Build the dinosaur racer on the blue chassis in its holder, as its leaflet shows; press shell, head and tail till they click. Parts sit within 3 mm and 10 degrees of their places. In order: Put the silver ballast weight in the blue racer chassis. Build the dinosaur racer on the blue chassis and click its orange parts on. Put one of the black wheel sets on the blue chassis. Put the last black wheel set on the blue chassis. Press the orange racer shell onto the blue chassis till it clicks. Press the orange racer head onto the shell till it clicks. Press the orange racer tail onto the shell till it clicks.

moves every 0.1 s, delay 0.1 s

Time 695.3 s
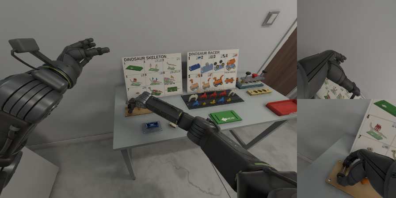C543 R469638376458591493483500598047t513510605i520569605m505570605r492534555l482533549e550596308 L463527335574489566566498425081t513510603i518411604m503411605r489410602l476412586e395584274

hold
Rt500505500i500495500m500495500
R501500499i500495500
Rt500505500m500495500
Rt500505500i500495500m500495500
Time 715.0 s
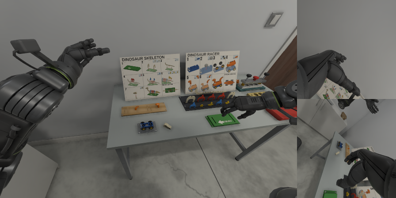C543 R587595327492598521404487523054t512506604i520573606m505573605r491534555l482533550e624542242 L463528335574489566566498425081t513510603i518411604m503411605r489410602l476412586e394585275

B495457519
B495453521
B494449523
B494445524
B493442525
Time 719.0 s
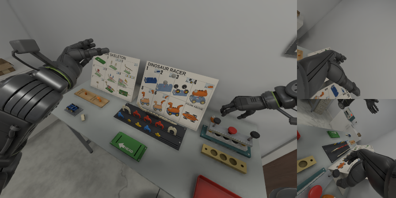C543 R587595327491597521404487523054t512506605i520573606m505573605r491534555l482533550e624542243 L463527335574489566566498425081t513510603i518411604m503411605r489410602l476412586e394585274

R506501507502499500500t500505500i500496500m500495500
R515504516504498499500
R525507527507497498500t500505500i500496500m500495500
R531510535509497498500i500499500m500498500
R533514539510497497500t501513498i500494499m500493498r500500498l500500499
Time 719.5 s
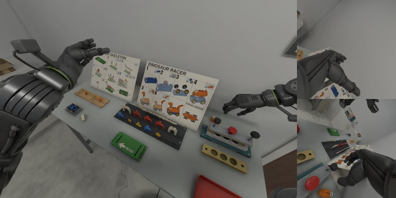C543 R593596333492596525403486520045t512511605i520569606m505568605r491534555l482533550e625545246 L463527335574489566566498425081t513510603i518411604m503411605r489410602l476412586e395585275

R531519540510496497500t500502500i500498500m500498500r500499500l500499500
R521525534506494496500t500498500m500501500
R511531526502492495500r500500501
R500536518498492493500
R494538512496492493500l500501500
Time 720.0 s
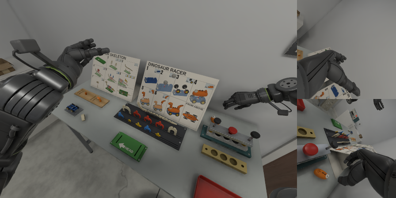C543 R603607348493594533401489510041t512513604i520567606m505566605r491533556l482532550e623554260 L463527335574489566566498425081t513510603i518411604m503411605r489410602l476412586e395585274

R490539509495492493500
R489539508496492494500
R489536507496492494500
R491530506497494495500
R494518503498496497500
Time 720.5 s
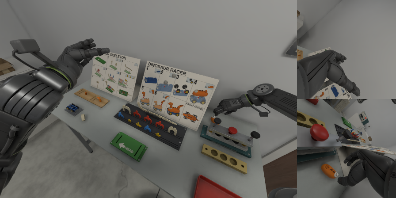C543 R600624352498597526400498498042t512512604i520567606m505567605r491534556l482533550e619562272 L463527335574489566566498425081t513510603i518411604m503411605r489410602l476412586e395585274

R496508501
R498501499
R499499498500500499500
hold
hold
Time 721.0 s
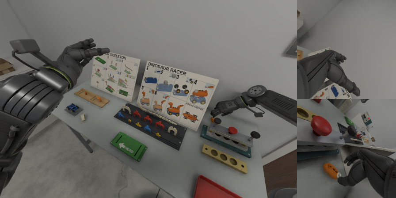C543 R599627353499597524400500496042t512512604i520567606m505567605r491534556l482533550e618565275 L463527335574489566566498425081t513510603i518411604m503411605r489410602l476412586e395585274

hold
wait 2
R499508496
R499517493
R499524494
R500524497
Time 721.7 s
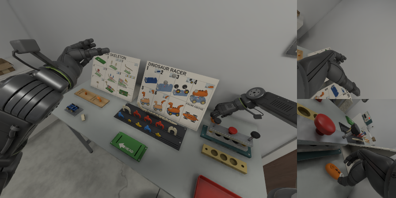C543 R599631352500597524400500496042t512512604i520567606m505567605r491534556l482533550e618565275 L463527335574489566566498425081t513510603i518411604m503411605r489410602l476412586e395585274

R499522500
R499518502
R499511501
R499505500
hold
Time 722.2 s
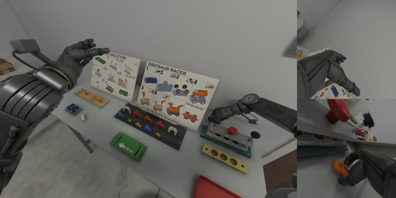C543 R599639352499597524400500496042t512512604i520567606m505567605r491534556l482533550e616569277 L463527335574489566566498425081t513510603i518411604m503411605r489410602l476412586e395585274

R499499499
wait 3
Rt500505500i500495500m500495500
R499500499
Rt500505500i500494500m500495500
Rt500504500i500494500m500495500
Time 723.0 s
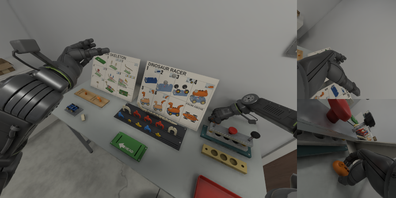C543 R599639352500597524400500496035t512515604i520563606m505563605r491534556l482533550e616569277 L463527335574489566566498425081t513510603i518411604m503411605r489410602l476412586e395585274

Rt500504500i500494500m500495500
Rt500504500i500494500m500495500
Rt500499500i500499499m500495500
Rt500501500i500498499m500499500
Rt501509498i499495499m500498499r500500499l500500499
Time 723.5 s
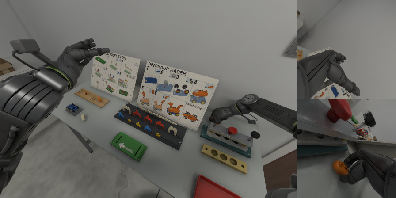C543 R599640352500597524400500496026t512518605i520557606m505557605r491534556l482533550e616570277 L463527335574489566566498425081t513510603i518411604m503411605r489410602l476412586e395585274

R500497499t502517496i499492498m500496498r500500497l500500498
R500489499t502520495i499490498m500493497l501500498
R499479499t502518495i499490497l501500498
R499471498i499489497m499492497r500500498l501501498
R500468498r500500498
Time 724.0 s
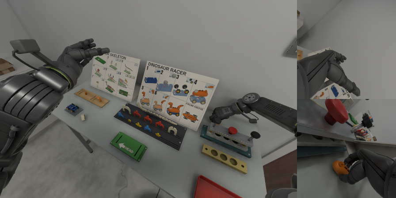C543 R599637352500597524400501496023t513520604i520556606m506556605r492534553l482533548e616568276 L463527335574489566566498425081t513510603i518411604m503411605r489410602l476412586e395585274

R502464496501501502500r500500498l500500498
R504460494502503503500
R508452491503506504500i498489497r500500498l500500498
R510445487504508505500
R507441480504508506500
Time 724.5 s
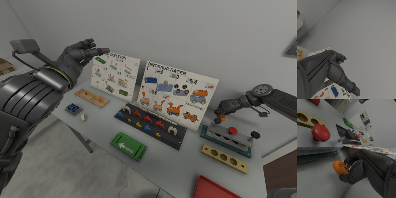C543 R600621351498596526400498499023t513520604i520556605m505556605r492534550l482534545e620562271 L463527335574489566566498425081t513510603i518411604m503411605r489410602l476412586e395585274

R499444473504507506500r500501498l500501498
R483457465501502502500
R469471459498497498500e506479467
R458483455495493495500e503485474
R452489456495491495500e502489478
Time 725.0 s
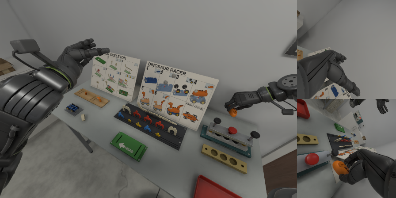C543 R597600340496595530400494506023t513520604i520556606m505556605r492535548l482535543e624549255 L463527335575489566566498425081t513510603i518411604m503411605r489410602l476412586e395585275

R447495461496488496500t501518495r500501499e501496489
R442500469497485497500e500502503
R438506480498483499500
R436509489498481500500
R434511494499480501500
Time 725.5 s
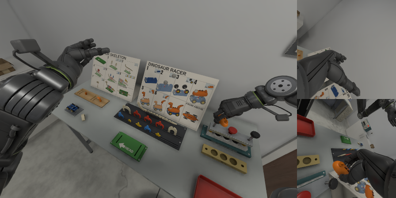C543 R575598325498597525401501489023t512520604i520556606m505556605r492535547l482535543e625547251 L463527335574489566566498425081t513510603i518411604m503411605r489410602l476412586e395585275

R434511496500480501500
R434511496500480501500
R435510496500480500500
R435510495500480500500
R435510496501481500500
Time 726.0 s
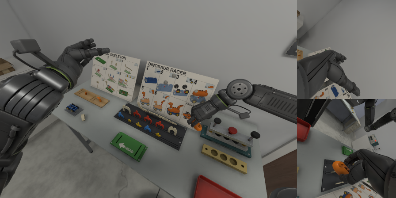C543 R547603323491597522408500460023t512520604i520556606m505556605r492535547l482535543e620559271 L463527335574489566566498425081t513510603i518411604m503411605r489410602l476412586e395585275

R435511496500481501500e462528553
R435511496500481501500
R435511496500480501500e452518550
R435510496501480500500e448511548
R435510496501480500500e445502546
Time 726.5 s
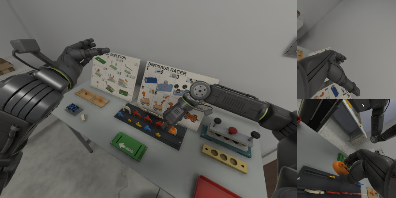C543 R519608322485597518424500436023t512520604i520556606m505556605r492535547l482535543e604571294 L463527335574489566566498425081t513510603i518411604m503411605r489410602l476412586e395585274

R436510496501481500500e443496542
R436511496500481501500e438494538
R438510496500481501500e437493532
R444509497500483501500e441492525
R454507497501486501500e450496517
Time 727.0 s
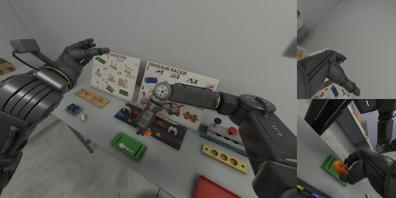C543 R491613321480597512446500416023t512520604i520556606m505556605r492535547l482535543e579571312 L463527335574489566566498425081t513510603i518411604m503411605r489410602l476412586e395585274

R471505498e468499509
hold
Rt503518495i498488496r500501500
R501499500500500500500
R501499500500500500500
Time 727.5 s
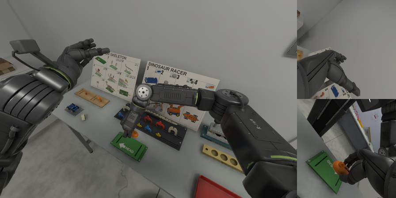C543 R479616320478597510457500410023t512520604i520556606m505556605r492536547l482535543e566570316 L463528335574489566566498425081t513510603i518411604m503411605r489410602l476412586e395585274

hold
Rm500493498
hold
hold
R502500499
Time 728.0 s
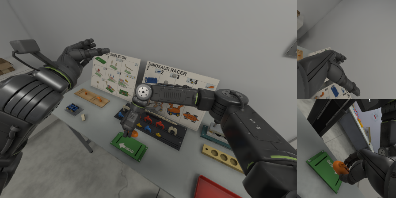C543 R479615321479597510457500410023t512520604i519555605m505556605r492536547l482535543e566570316 L463528335574489566566498425081t513510603i518411604m503411605r489410602l476412586e395585274

hold
hold
hold
hold
B502503500
B507509499
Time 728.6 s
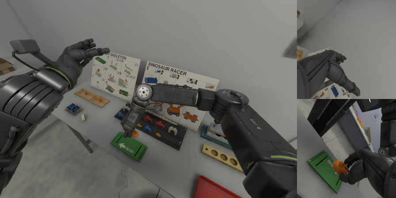C543 R479616321478597510457500410023t512520604i519555605m505556605r492536547l482535543e566570316 L463528335574489566566498425081t513510603i518411604m503411605r489410602l476412586e395585274

B512517498
B517525497
B521532496
B526538495
B529543495
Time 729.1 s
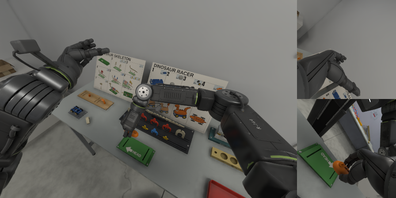C543 R479616321478597510457500410023t512520604i519555605m505556605r492536547l482535543e567570316 L463528335574489566566498425081t513510603i518411604m503411605r489410602l476412586e397585273

B533548494
B536553493
B539556493
B541559493
B542561492
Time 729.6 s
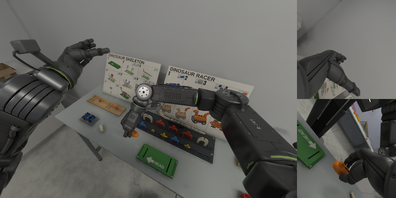C543 R479616321478597510457500410023t512520604i519555605m505556605r492536547l482535543e569570315 L463528335574489566566498425081t513510603i518411604m503411605r489410602l476412586e398585273

B542562492
Rt501517495 B542562492
B542562493
B541560493
B539557493
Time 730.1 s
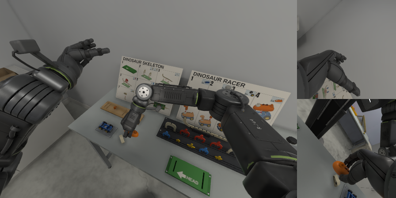C543 R479616321479597510457500410023t511520604i519555605m505556605r492536547l482535543e569570315 L463528335574489566566498425081t513510603i518411604m503411605r489410602l476412586e399585273

B537553493
B534549494
B530544495
B526539495
B522533496
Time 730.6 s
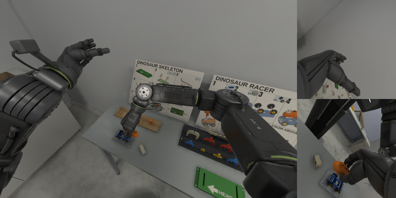C543 R479616320479597510457500410023t511520604i519555605m505556605r492536547l482535543e569570315 L463528335574489566566498425081t513510603i518411604m503411605r489410602l476412586e398585273

B518526497
Rt503518496 B513518498
B508511498
hold
hold
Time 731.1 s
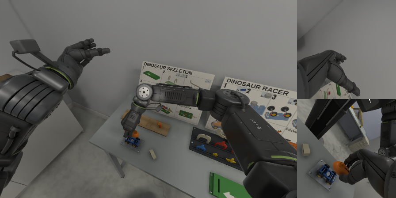C543 R479616320479597510457500410023t512519605i519555605m505556605r492536547l482535543e567570316 L464528335575489566566498425081t513510603i518411604m503411605r489410602l476412586e396585274

hold
hold
hold
hold
hold
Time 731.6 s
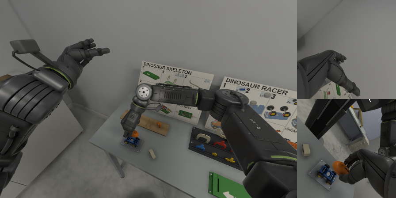C543 R479616321479597510457500410023t512519605i519555605m505556605r492536547l482535543e566570316 L463528335574489566566498425081t513510603i518411604m503411605r489410602l476412586e395585274

hold
R498511497501500500500
R496522496501501500500
R494530495502501500500
R494529496502501500500
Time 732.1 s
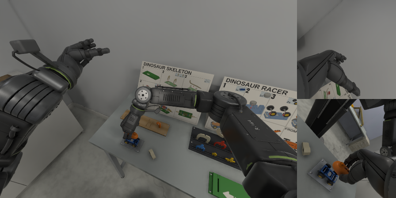C543 R478620320479597511456501410023t512519605i519555605m505556605r492536547l482535543e565571316 L463528335574489566566498425081t513510603i518411604m503411605r489410602l476412586e395585274

R496520497
hold
R500502499
hold
hold
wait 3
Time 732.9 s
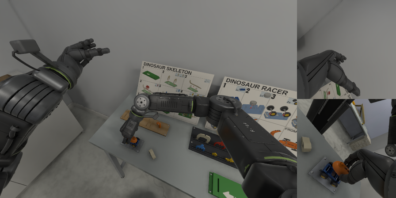C543 R477627320479597513456502410023t512519605i519555605m505556605r492536547l482535543e564576315 L463528335574489566566498425081t513510603i518411604m503411605r489410602l476412586e395585274

hold
R503503502500500499500
R504507506
R504511506
R502512503
R501512500
R501510499
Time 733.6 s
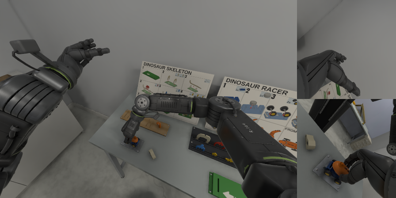C543 R478630322480597512456502410023t512519605i519555605m505556605r492536547l482535543e563577315 L463528335574489566566498425081t513510603i518411604m503411605r489410602l476412586e395585274

R501506499
hold
hold
R500500499
hold
